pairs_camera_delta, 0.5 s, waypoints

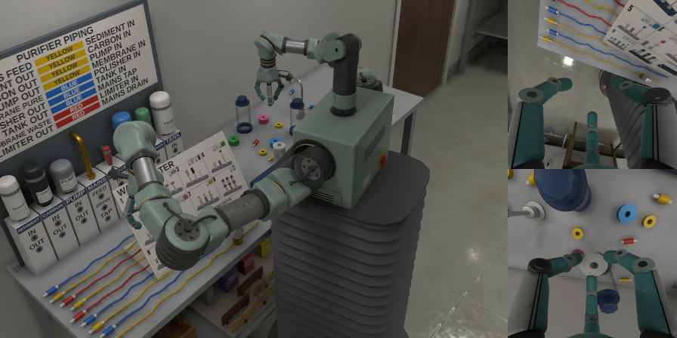R 62 -278 2118, 5 79 61, -86 35 -37, 39, tips 0 -26 146, 25 13 146, -25 13 146. L -255 119 1350, 6 79 61, -15 -60 79, 69, tips 0 43 147, 37 -21 147, -37 -21 147. Base. Camera 2017, -6 -79 -60

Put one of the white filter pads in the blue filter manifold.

R: position x=+132 y=+23 z=-129 rotation rx=-2.5 ry=-27.8 rz=-21.2 grip=-15 thumb thumb_x=+0 thumb_y=+2 thumb_z=-1 index index_x=-7 index_y=-2 index_z=-2 middle middle_x=+7 middle_y=-3 middle_z=-2 | L: position x=+0 y=+0 z=+0 rotation rx=+0.0 ry=+0.0 rz=+0.1 grip=+1 thumb thumb_x=+0 thumb_y=+0 thumb_z=+0 index index_x=+0 index_y=+0 index_z=+0 middle middle_x=+0 middle_y=+0 middle_z=+0 | base forward=+0 left=+0 turn_left=+0.0
